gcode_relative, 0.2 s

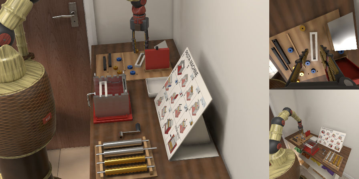R 378 648 77, 0 0 -100, 98 19 0, 46. Base. Camera 1177 -1131 1026, -37 77 -52, 91 40 -5

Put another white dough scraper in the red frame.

G91 G1 X-0.6 Y0.0 Z-1.1
